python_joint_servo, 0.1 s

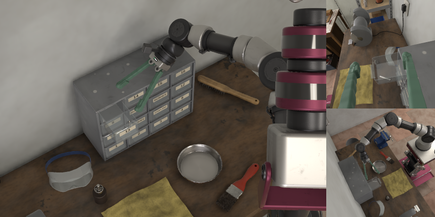R joints 39 62 63 71 -1 65 92, 672 87 383, 1 78 -62, 100 -1 0, 96. Torso joints 323. Camera -264 580 1702, 51 -33 -80, -56 -83 -1
arm.servo_j([0.684, 1.086, 1.096, 1.237, -0.010, 1.129, 1.603])
arm.gripper.move(0.096)
torso.move(0.323)

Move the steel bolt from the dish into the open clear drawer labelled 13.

arm.servo_j([0.687, 1.087, 1.099, 1.233, -0.005, 1.137, 1.599])
